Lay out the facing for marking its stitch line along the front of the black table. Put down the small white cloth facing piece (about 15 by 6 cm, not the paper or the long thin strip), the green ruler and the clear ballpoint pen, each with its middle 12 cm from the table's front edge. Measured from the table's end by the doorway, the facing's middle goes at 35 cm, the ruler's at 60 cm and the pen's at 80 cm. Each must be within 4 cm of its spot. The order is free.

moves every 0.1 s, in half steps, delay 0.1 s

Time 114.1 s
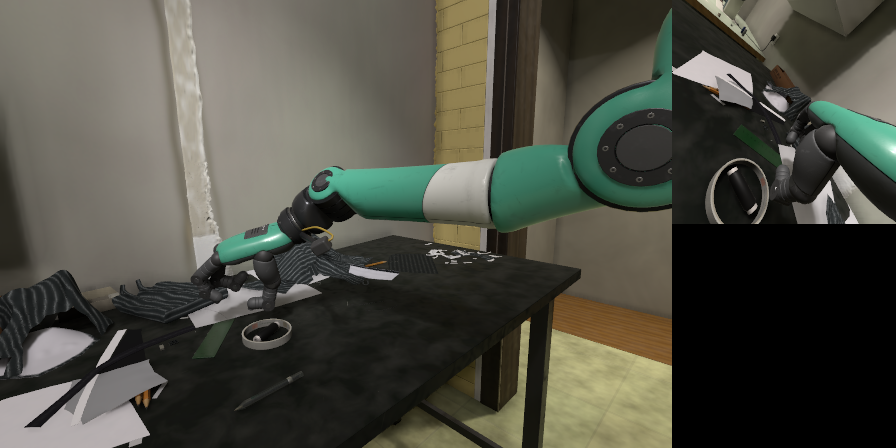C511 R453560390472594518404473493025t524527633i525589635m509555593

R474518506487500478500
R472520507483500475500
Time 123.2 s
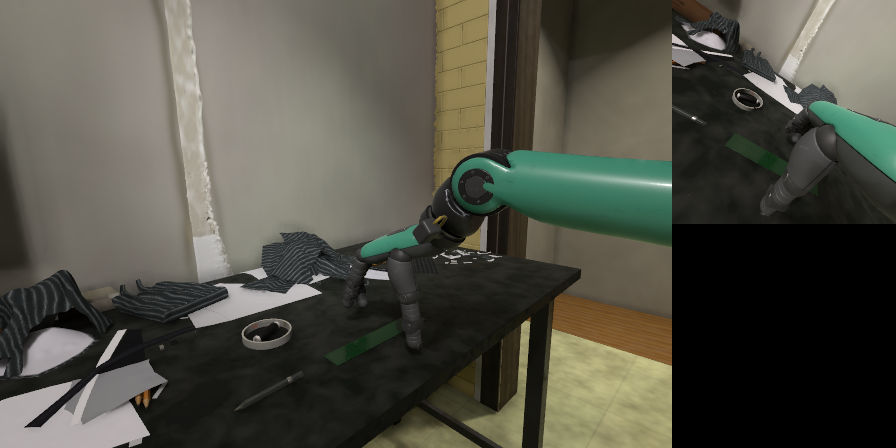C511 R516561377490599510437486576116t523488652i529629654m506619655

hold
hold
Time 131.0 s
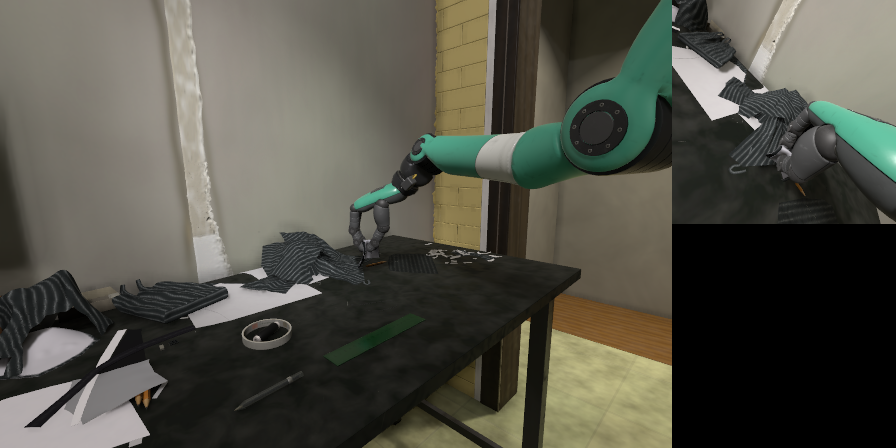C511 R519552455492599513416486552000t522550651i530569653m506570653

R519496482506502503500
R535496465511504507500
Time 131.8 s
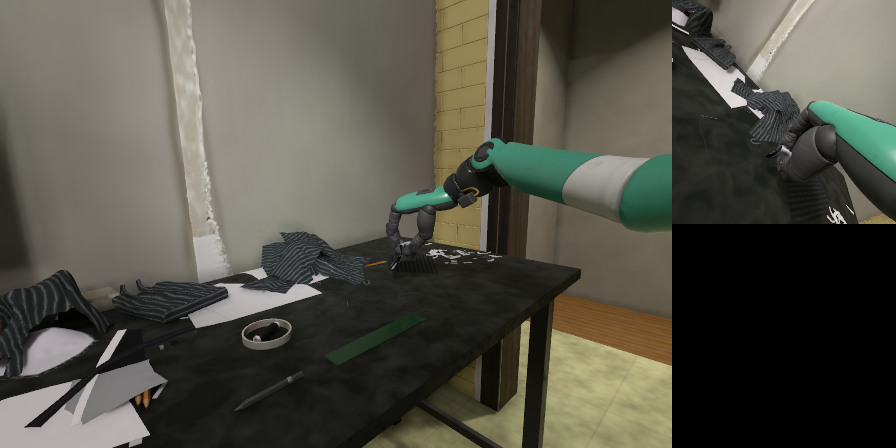C511 R541550435486595529422472555000t522550651i530569653m506570653

R569522441472506488500
R563528445472506488500
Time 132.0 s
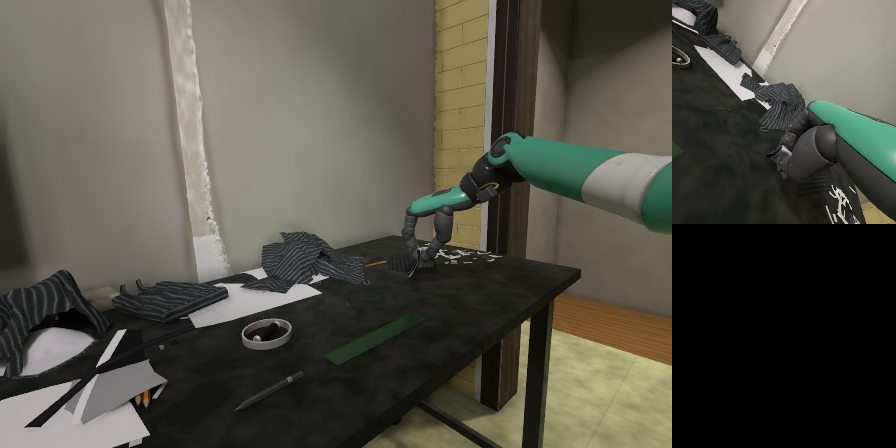C511 R549552428490598520422480559000t522550651i530569653m506570653

R554530454475504489500
R546530464479504492500
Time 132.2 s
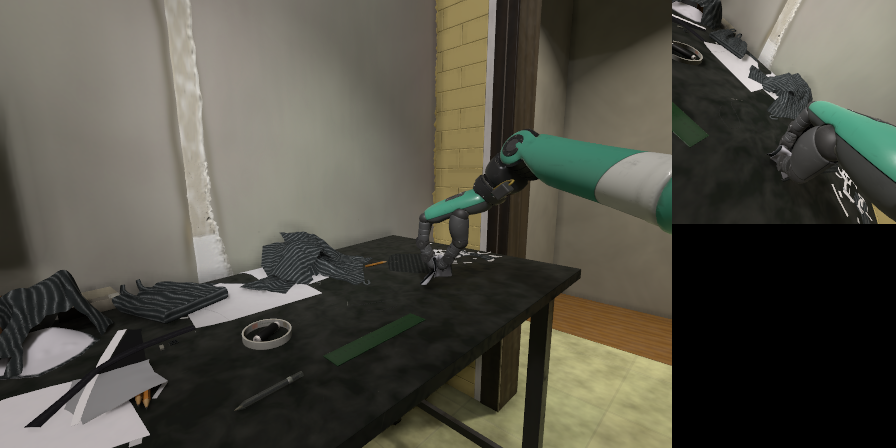C511 R555555422494599511423489562000t522550651i530569653m506570653

R538532470483504491500
R521532485490502494500
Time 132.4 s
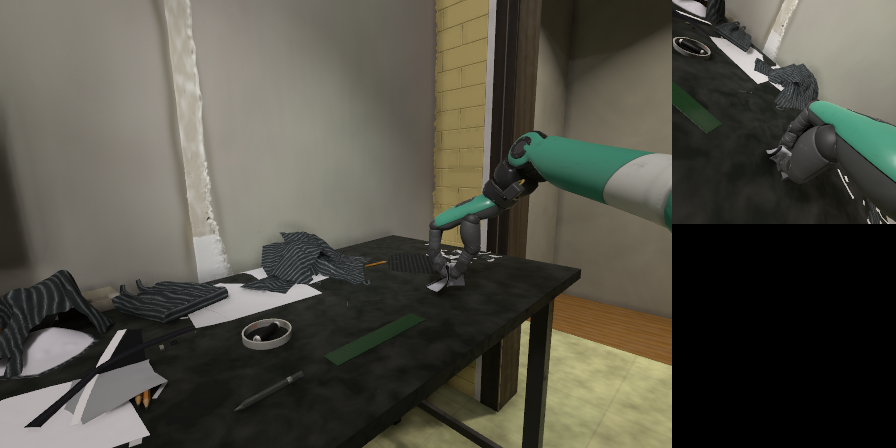C511 R560558418497600504423495564000t522550651i530569653m506570653

R505532497
R497528502
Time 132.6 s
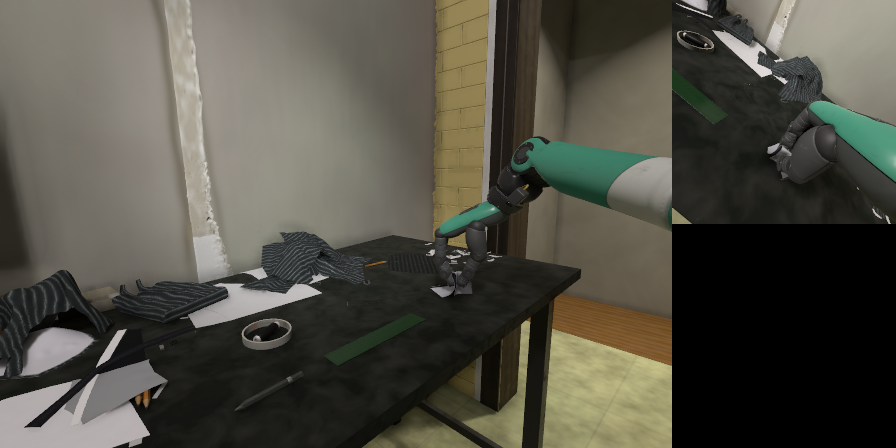C511 R562562416499600501423498564000t522550651i530569653m506570653

R497522502499500498500
R502512499t500500501i500499500m500501500
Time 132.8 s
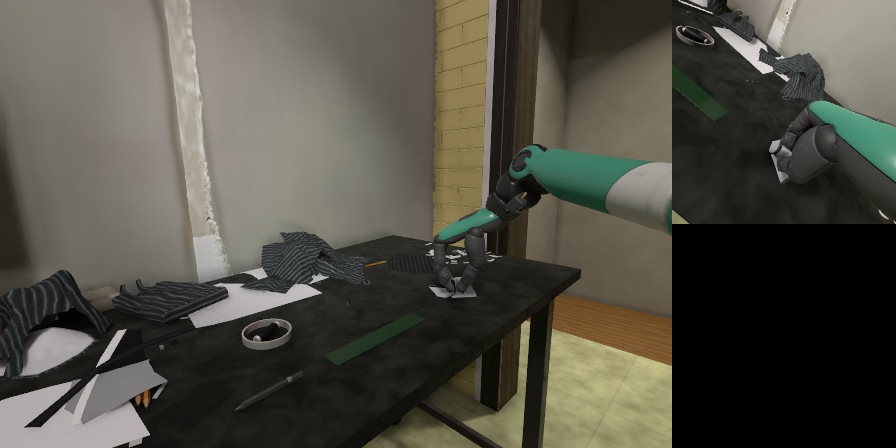C511 R561565417499600501423499564000t522550651i530569653m506570653

R506504494t499494502i500504501m500504501
R506500494t499489502i500507501m500506501
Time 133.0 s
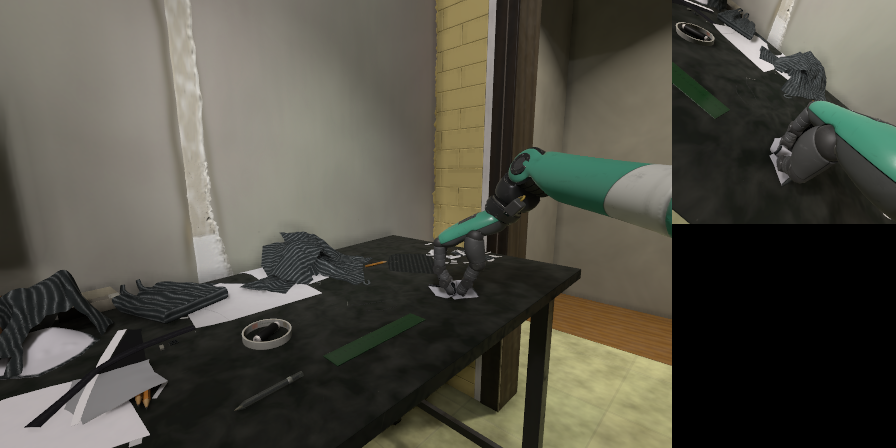C511 R562566416499600501423499564000t522550651i530570653m506571653

R505500497i500505501m500504501
R505502497t500487501i500507501m500506501
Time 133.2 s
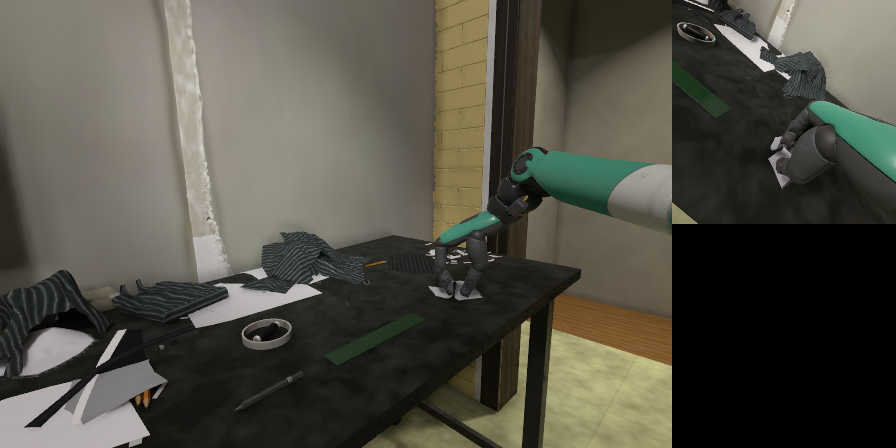C511 R562566416499600501423499564010t521544653i530574654m506575654

R506502494t500491501i500503501m500503501
R506502494t500488500i500507500m500506500
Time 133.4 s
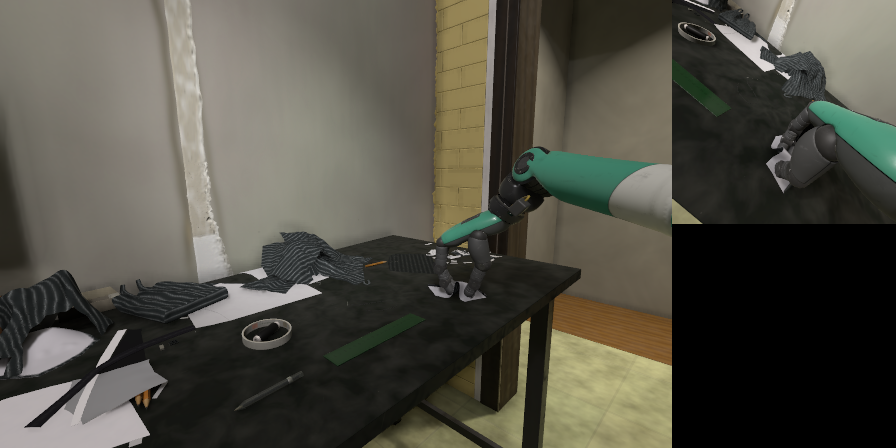C511 R563566416500600501423499564019t521538653i530577654m506578655

R504502495t500493501i500504500m500502500
R504502495t500490500i500508500m500506500
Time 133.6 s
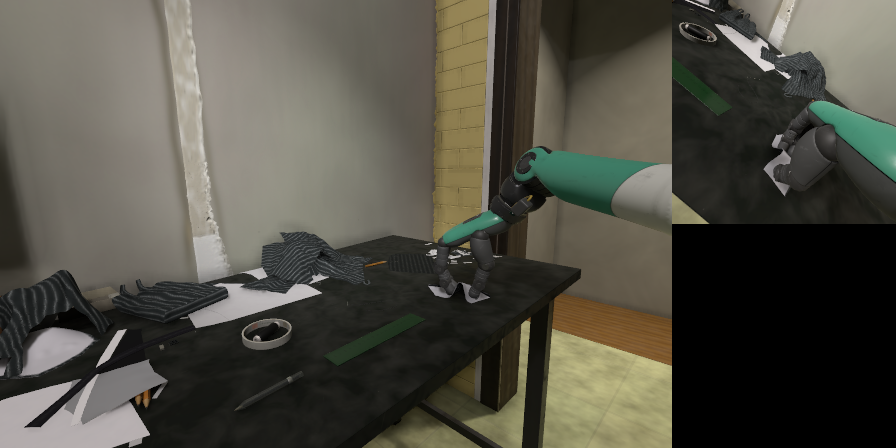C511 R564566415500600501423499564027t521533653i530580655m506580655

R504502495t500493500i500504500m500503500
R504504495t500490500i500505500m500507500
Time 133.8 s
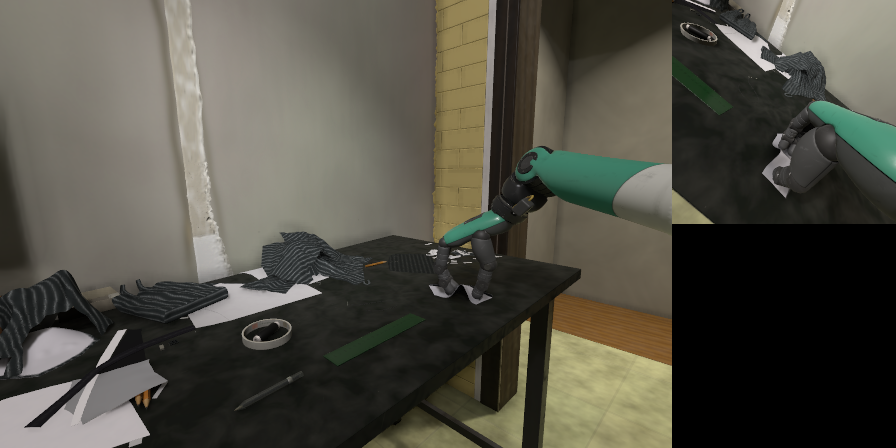C511 R564566415500600501423499564035t521529653i530585655m506583655

R505502497t500494500m500504500
R505502497t501492500i500506500m500507500
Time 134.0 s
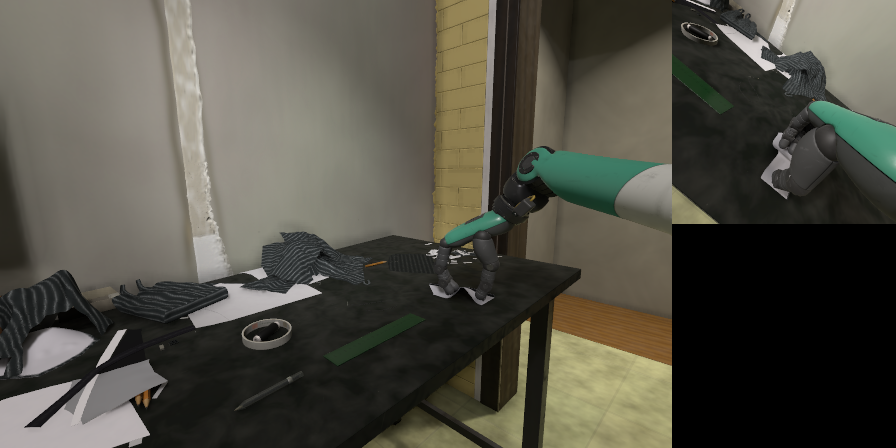C511 R564566414500600501423499564042t521524653i530587655m506586655

R504502495i500505500m500506500
R504502495t501493500i500508500m500509500
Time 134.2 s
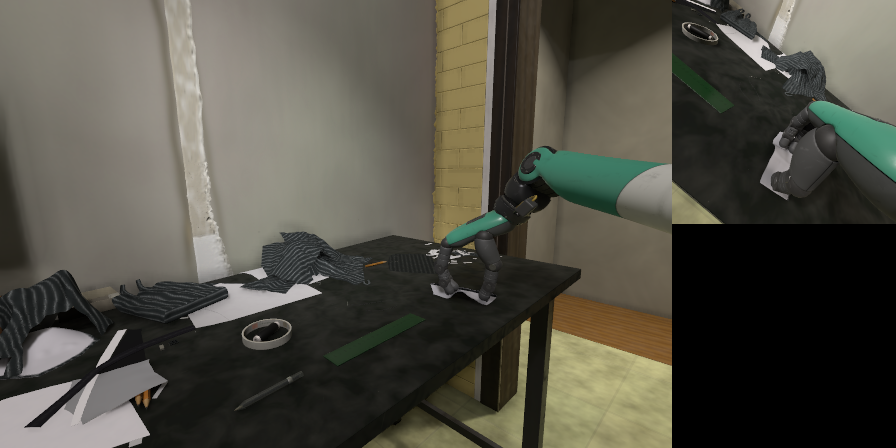C511 R565566414500600501423499564048t521521653i530590655m506589654

R504502495i500507500m500508500
R504502495t500494500i500508500m500509500
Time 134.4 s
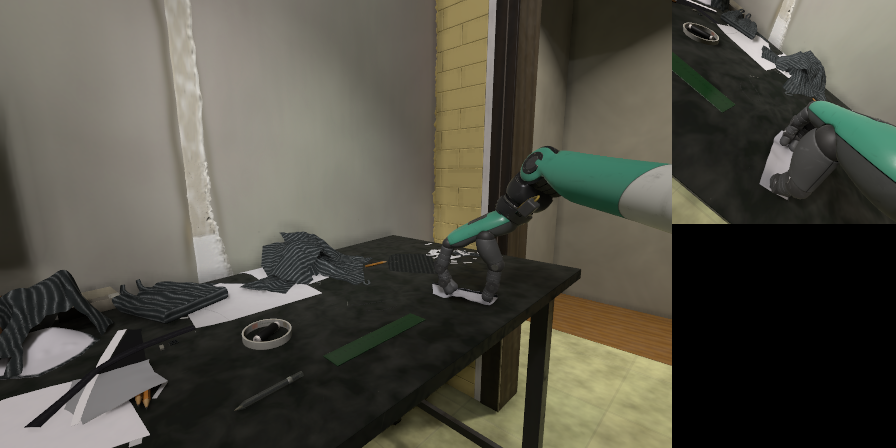C511 R565566413500600501423499564056t522518653i530594655m506594654

R505502497t500494500i500508500m500507500
R505502497t500492500i500509500m500507500
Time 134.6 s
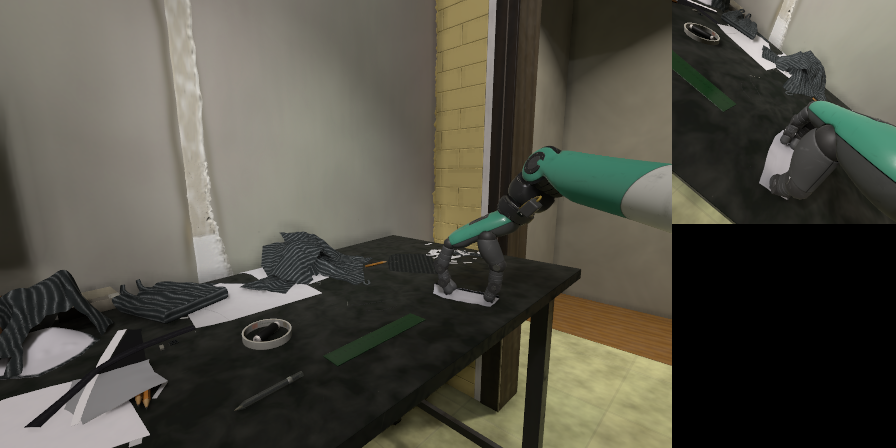C511 R566566413500600501423499564061t522517653i530598654m506599654

R502502496i500506500m500504500
R501502497i500501500
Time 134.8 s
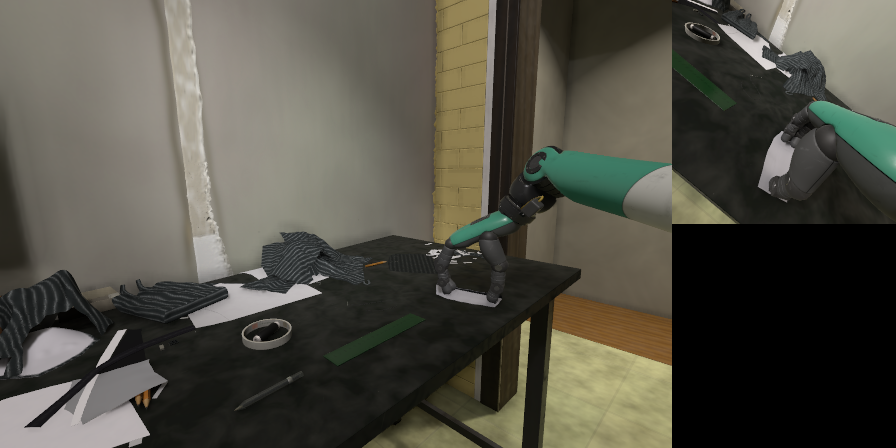C511 R566566413500600501423499564069t522514653i530603655m506602654

Rt500504500i500497500m499500500
Rt500510500i500494500m500498500
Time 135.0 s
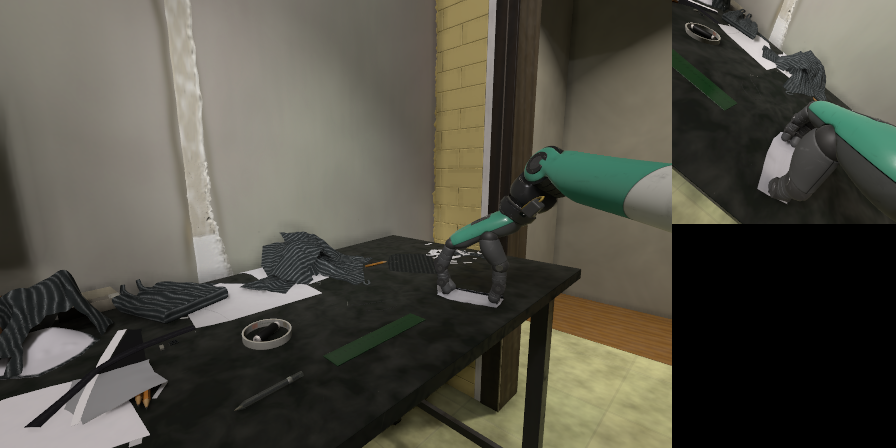C511 R566566412500600501423499564070t522512653i530604654m506603654

Rt500514500i500492500m500496500
hold
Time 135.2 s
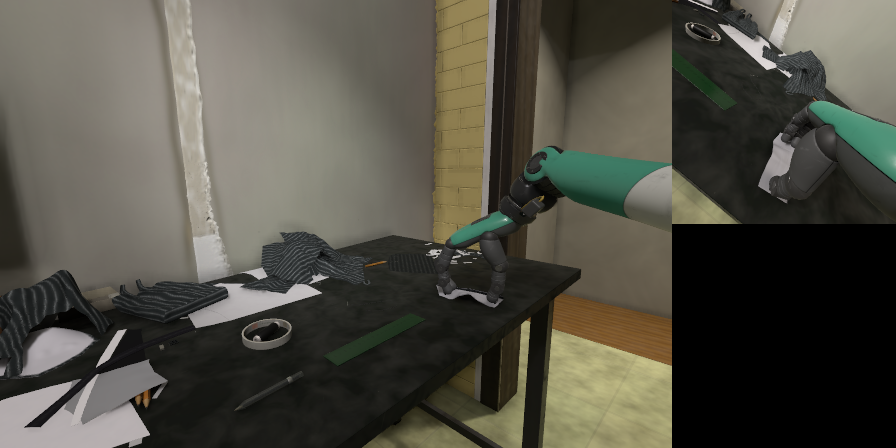C511 R567566412500600501423499564063t521518653i530600655m506602654

Rt500508500i500495500m500496500
Rm500496500
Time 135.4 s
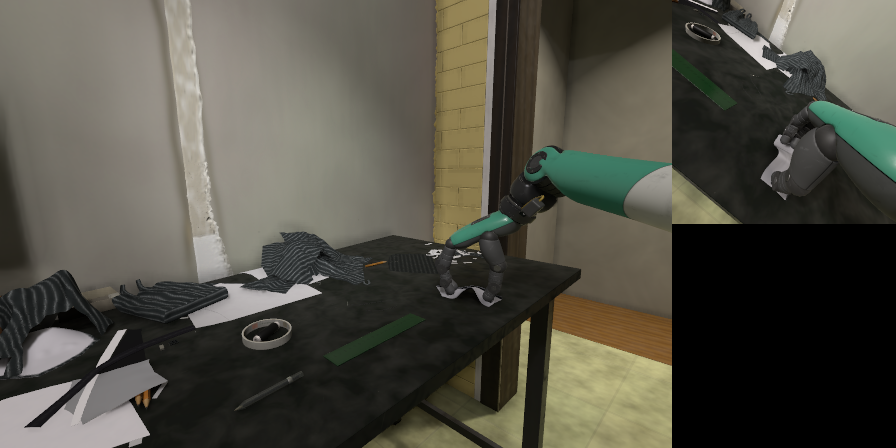C511 R567566412500600501423499564053t521524653i530596655m506599654

Rt500502500
Rm500497500
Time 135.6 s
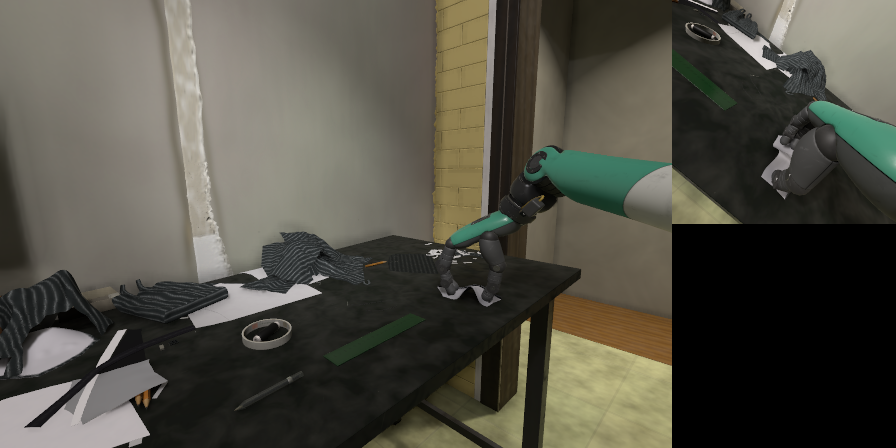C511 R567566412500600500423500564049t521526653i530594655m506597654

Ri500499500
R500502500t500499500
R500494500504500502500
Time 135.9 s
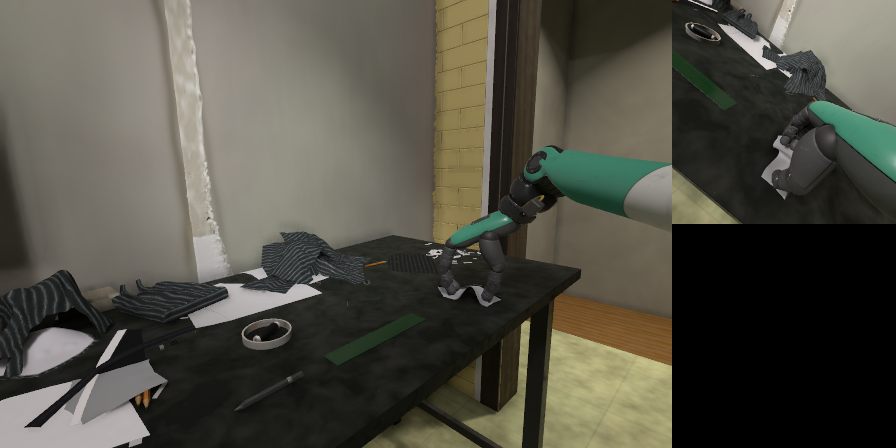C511 R567566412500600500423500564048t521526653i530594655m506595654

R501482497509500504500
R502464496516500504500t500493501i500506501m500506501
